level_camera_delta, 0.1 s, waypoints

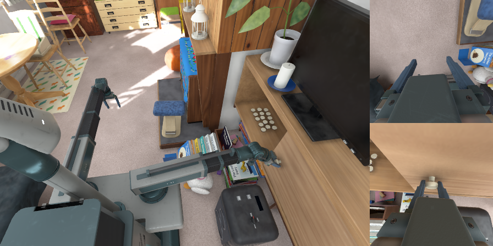R 471 910 431, 70 71 7, 11 -1 -99, 32. L -620 978 980, 0 100 0, 99 0 12, 80. Camera 1110, -4 78 63, 100 4 0

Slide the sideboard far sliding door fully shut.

R490500550501499501468 L500501500500500500500
